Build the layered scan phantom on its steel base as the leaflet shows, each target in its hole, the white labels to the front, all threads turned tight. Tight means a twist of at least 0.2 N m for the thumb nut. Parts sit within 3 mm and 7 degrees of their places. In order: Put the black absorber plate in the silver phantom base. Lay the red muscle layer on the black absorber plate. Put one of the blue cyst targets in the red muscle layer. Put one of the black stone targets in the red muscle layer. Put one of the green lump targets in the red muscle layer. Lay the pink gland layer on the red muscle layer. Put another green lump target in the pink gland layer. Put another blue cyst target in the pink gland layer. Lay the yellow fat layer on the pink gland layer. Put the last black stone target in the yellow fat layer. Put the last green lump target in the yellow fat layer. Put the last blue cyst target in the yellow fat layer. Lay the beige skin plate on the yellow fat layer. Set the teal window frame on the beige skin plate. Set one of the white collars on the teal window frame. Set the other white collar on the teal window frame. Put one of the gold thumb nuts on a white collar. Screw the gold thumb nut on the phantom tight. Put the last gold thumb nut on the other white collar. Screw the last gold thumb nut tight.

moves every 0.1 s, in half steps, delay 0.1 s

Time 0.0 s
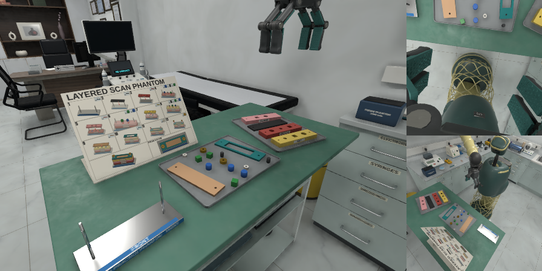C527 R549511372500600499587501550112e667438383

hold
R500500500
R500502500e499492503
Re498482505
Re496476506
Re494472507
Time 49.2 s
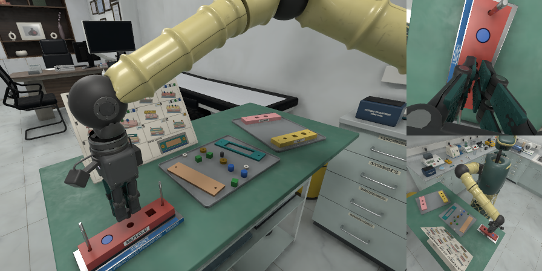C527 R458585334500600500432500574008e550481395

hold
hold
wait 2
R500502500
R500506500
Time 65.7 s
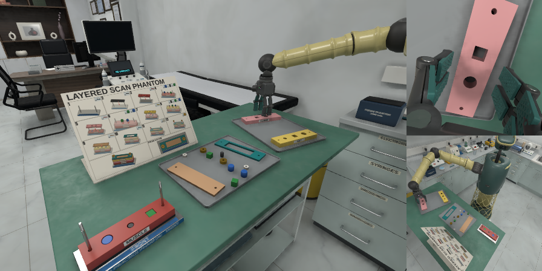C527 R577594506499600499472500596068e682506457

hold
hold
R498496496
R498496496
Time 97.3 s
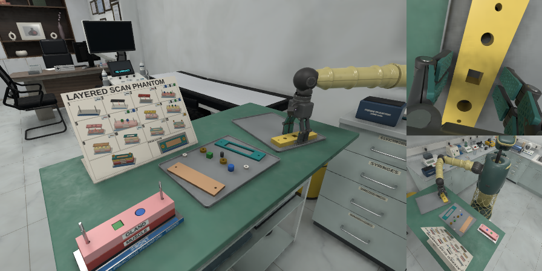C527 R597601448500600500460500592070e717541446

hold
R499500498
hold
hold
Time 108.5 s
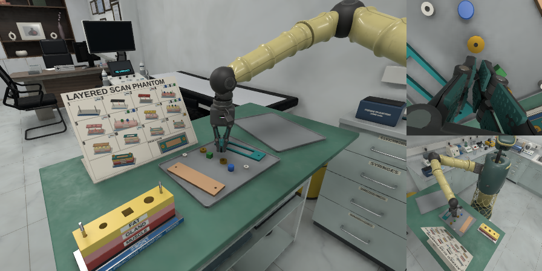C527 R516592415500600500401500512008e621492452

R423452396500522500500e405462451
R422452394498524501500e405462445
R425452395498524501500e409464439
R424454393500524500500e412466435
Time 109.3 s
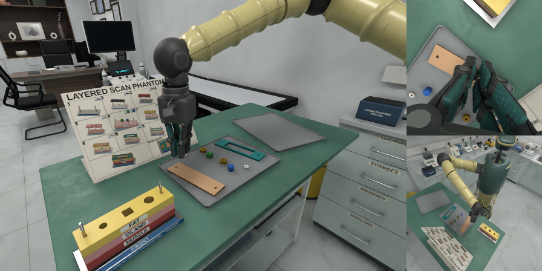C527 R483571372501600500411501545008e582476426

R421488390500524500500e412494411
R420496388500524500500e413502407
R418498389499524503500e416506403
R422500392499524503500e425508404
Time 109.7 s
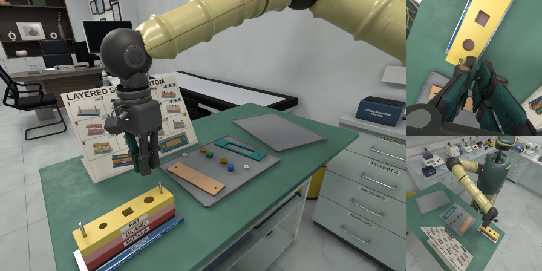C527 R466567348501600500420501560008e563475407

R430506401499522503500e433514409
R447526427501516502500e450522432
R469546457501510502500e464528461
R487548484e479526487
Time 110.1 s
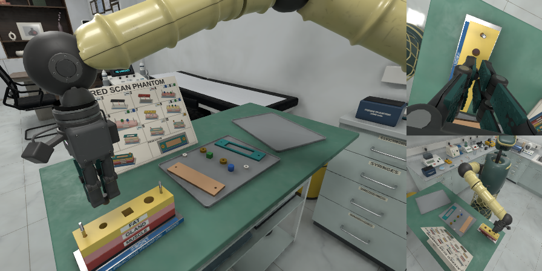C527 R451569327501600500431501572008e548478387

R497540499
R501520502
R500506500
hold
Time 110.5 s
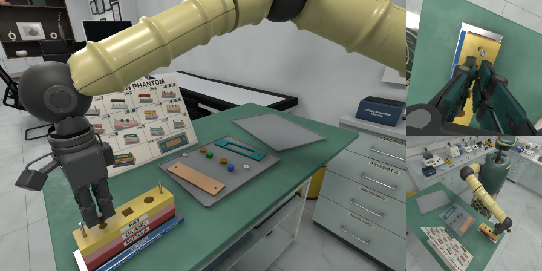C527 R449577325501600500432500573008e545482385

hold
hold
R502504499
R502508499
R500510500
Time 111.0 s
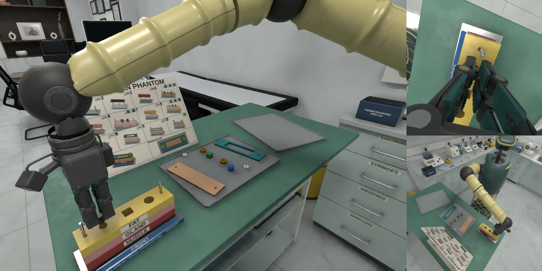C527 R449577325500600500432500573008e545482385

R500508500
R500508500
R500508500
R500510500
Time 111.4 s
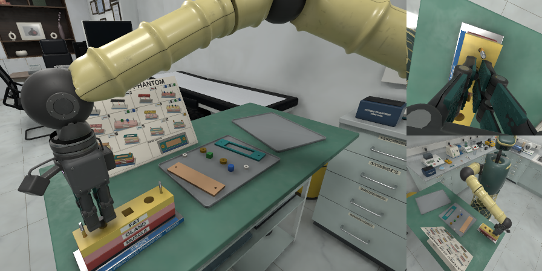C527 R449579325501600500432500573008e544483385

R500510500
R502510499
R502510499
hold
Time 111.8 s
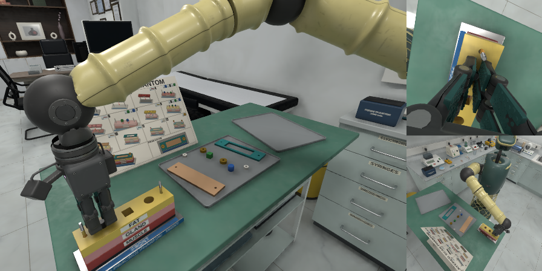C527 R449582325501600500432500573008e544484385

R500502500
hold
hold
R500500500500502500513
hold
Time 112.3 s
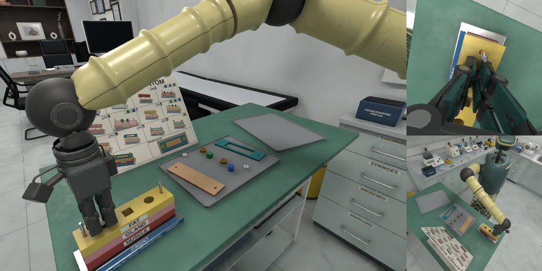C527 R449583325500600500432500573008e544484385

hold
hold
R500486500
R500462500e509488505
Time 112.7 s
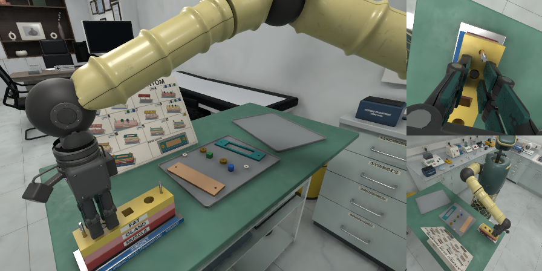C527 R449583325500600500433500574021e544484385

R511444517500498500500
R530442546500496500500
R548454577500494500500e557466567
R561478602500492500500e568478589
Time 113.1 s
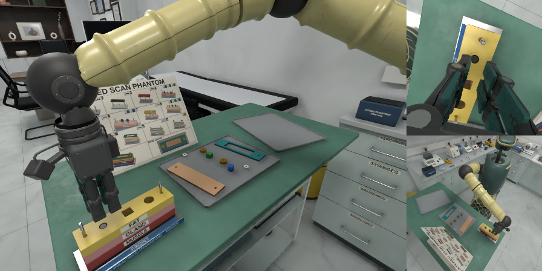C527 R452573330500600500432500573021e549479389

R568496615500492500503e575486596
R571502617500492500500e581490594
R573504617499490498500e583496589
R571508617499490498500e583502584
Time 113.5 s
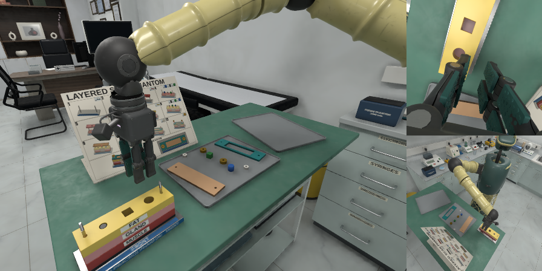C527 R466570353499600500428499569024e565475409

R569520616501492497500e581508579
R567536613501492497500e578518576
R566546609501492497500e573526571
R566550609500492500500e576528566
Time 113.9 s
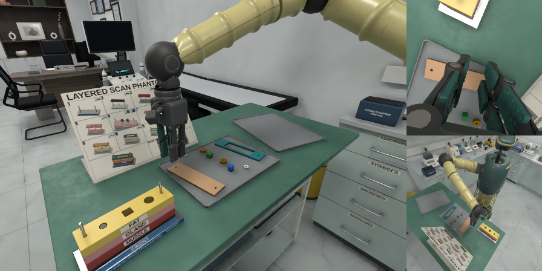C527 R481575378500600500423500564024e583477427

R567552606500492500500e576530561
R566550605502492499500e574532556
R558546597502492499500e568530547
R551540585501494497500e560528540
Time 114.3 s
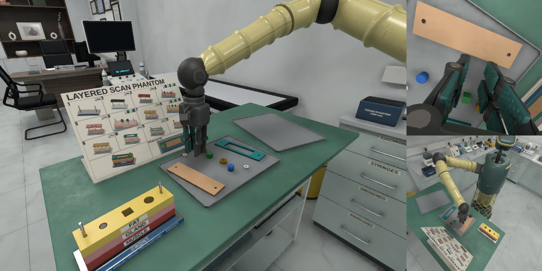C527 R496586401499600500419500559024e600483441

R541532567501496497500
R532524550502496499500
R520514531
R509506511
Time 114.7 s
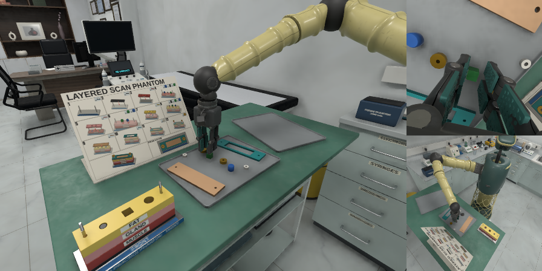C527 R505593416500600500417500556024e610488447

R501500502500500500500
hold
hold
hold
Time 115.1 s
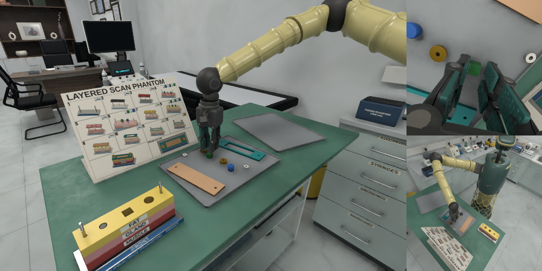C527 R506594418500600500417500555024e612488448

R499510498500502500500
R499520498500504500500
R500522500500504500500e494512502
R500520500e495514504
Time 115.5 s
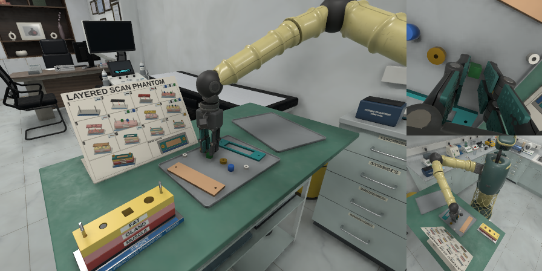C527 R506597418500600500418500557024e611489448

R500516500
R499512498
hold
hold
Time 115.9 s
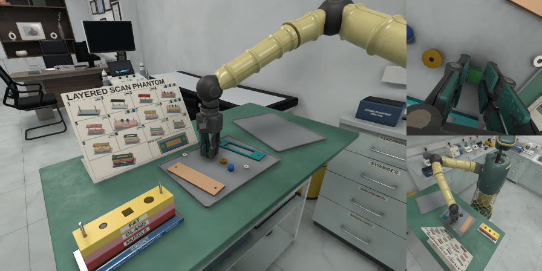C527 R506600418500600500418500557024e610491448

R500500500500500500476
hold
hold
hold
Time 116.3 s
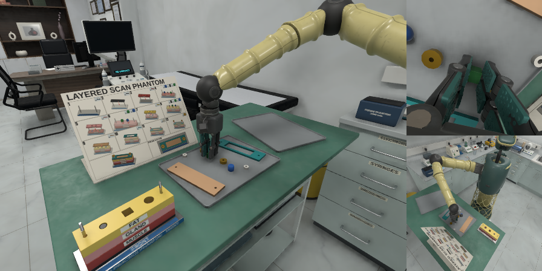C527 R506600418500600500418500557018e610491448

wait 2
R499478498
R496454491
R479436461500504500500e486470482
R461434428500506500500e459466470
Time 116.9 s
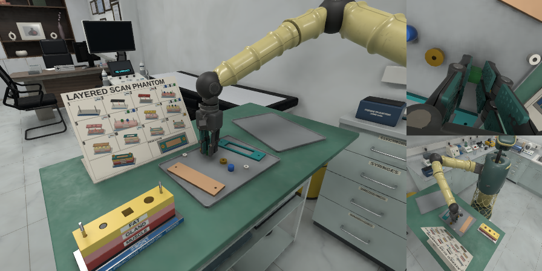C527 R506596417500600500418500557018e611489448

R444442404502506499500e436464457
R440446393500508500500e426464449
R439450391500508500500e424466443
R441450390498508501500e425468441
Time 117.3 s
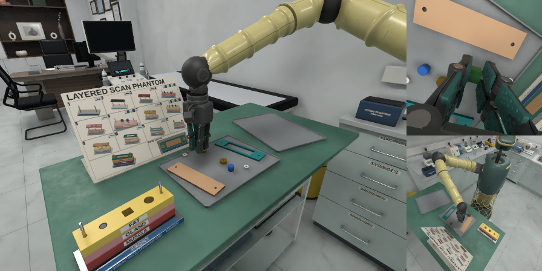C527 R495583399500600500421500561018e599481439

R441452390498508501500e428472437
R439452391500508500500e429474435
R438458389500508500500e427478429
R437466388498508501500e425482425
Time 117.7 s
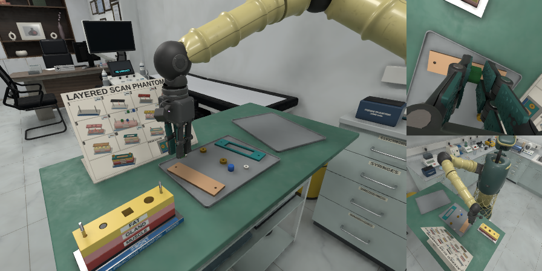C527 R482572376500600500425500566018e583475425

R436480386498508501500e423492422
R436492384501508502500e423500420
R437498388501508502500e426506418
R442504399499508503500e435508423
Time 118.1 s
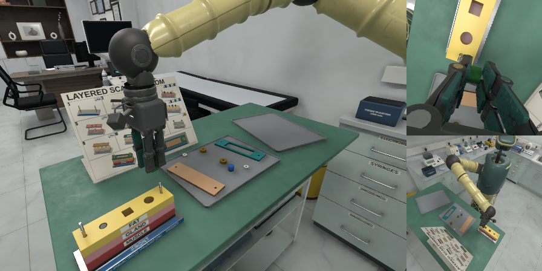C527 R468567351501600500429500571018e566472408

R459526428e449518446
R478546457498504501500e463524470
R491548484498502501500e478524490
R498538496e489518500
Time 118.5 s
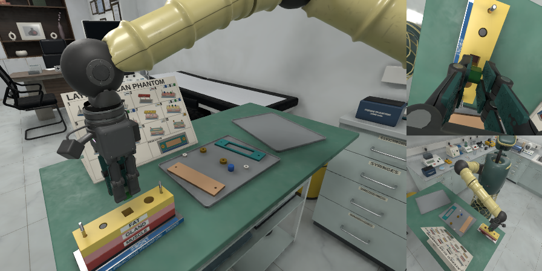C527 R459572335501600500432500574018e554476395

R501520502
hold
hold
hold
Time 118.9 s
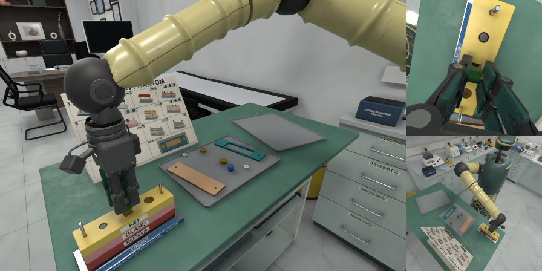C527 R458577334500600500432500574018e552478395

R500502500
R501506497
R501510497
R499510498
R500508500
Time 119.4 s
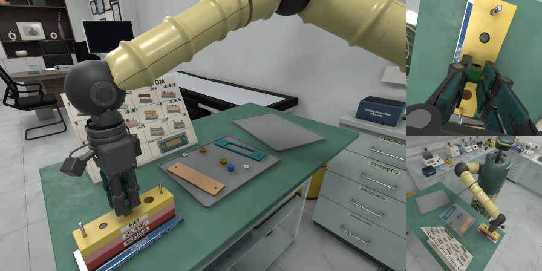C527 R458578334500600500432500574018e552479395

R500506500
R500508500
R500510500
R500512500
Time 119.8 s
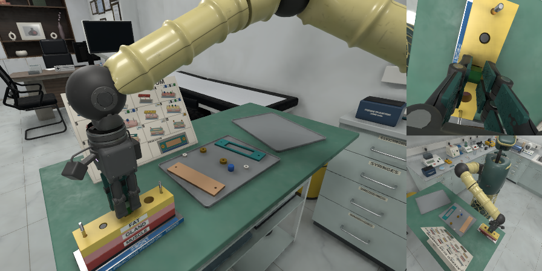C527 R458580334500600500432500574018e552479395

R501510497
R501508497
hold
hold
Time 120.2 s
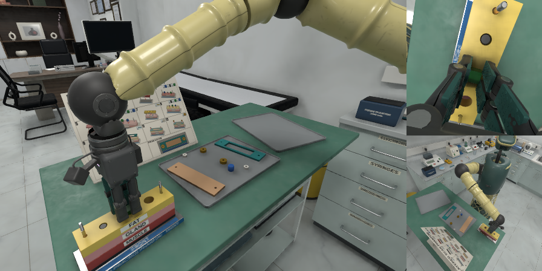C527 R458582334500600500432500574018e551480395

hold
R500498500500500500510
R500498500500500500508
hold
hold
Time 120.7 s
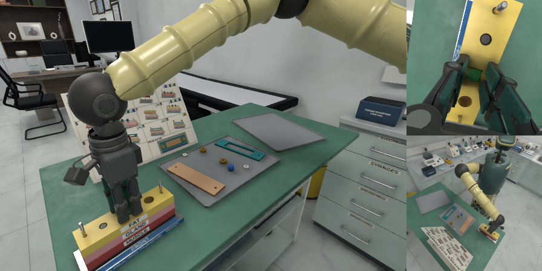C527 R458582334500600500432500574027e551480395

R500488500
R500464500e510486502
R514446513e524474516
R537440536500502500500e545462535
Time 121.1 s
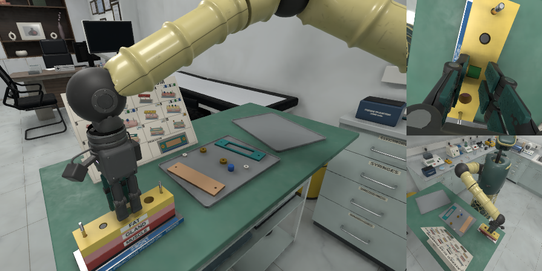C527 R458579334500600500432500574026e552479395

R563454562500504500503e565460557
R584478582500504500503e581468574
R594498593500504500500e589478582
R596506594499504498500e593484580
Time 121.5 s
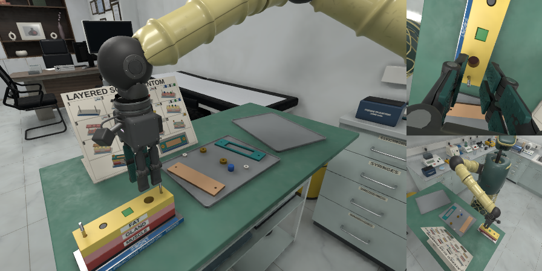C527 R471570346499600500434500575029e565471406

R595514592501504497500e591490577
R594528593501504497500e588502574
R590544590499504498500e583510569
R589554588499504498500e582518565
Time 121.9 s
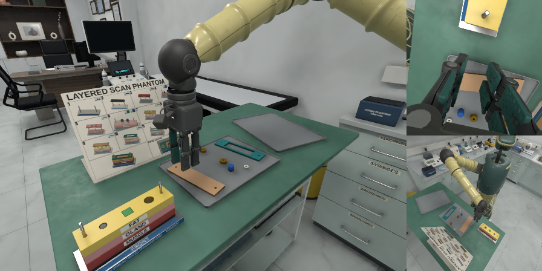C527 R491573366499600500436500577029e585469423

R588556584502504499500e580520560
R584554582502504499500e578524556
R578550576501504497500e573524549
R569544564501504497500e565522540
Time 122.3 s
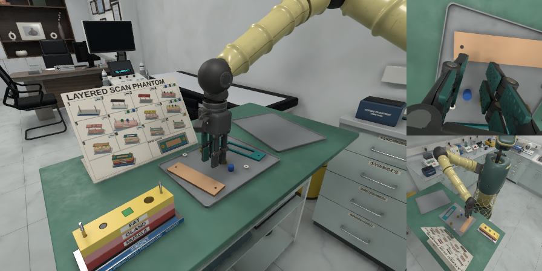C527 R510585384499600500438500579029e603473437

R554534551
R540524537500502500500
R525516522
R511508511
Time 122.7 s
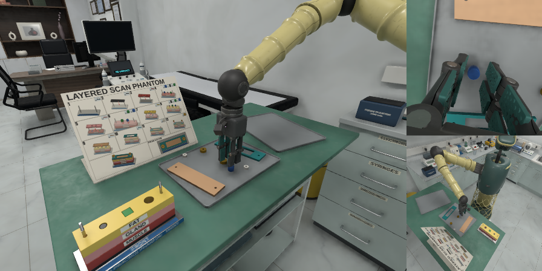C527 R523593396500600500440500580029e616477444

hold
hold
R499498498
hold
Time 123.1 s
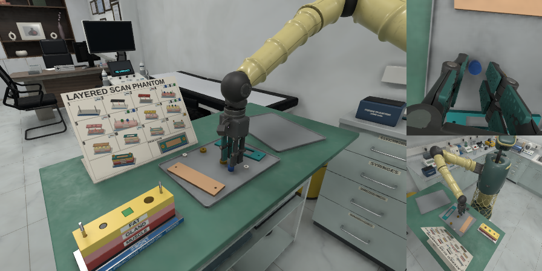C527 R524594397500600500440500580029e617478445

R499500498
R499510498
R497518499
R497522499
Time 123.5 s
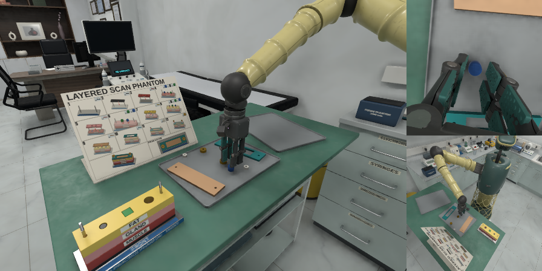C527 R524595397500600500440500580029e617478445

R497520499e490512502
R499516498e493512503
R500512500e494508502
Re496504500
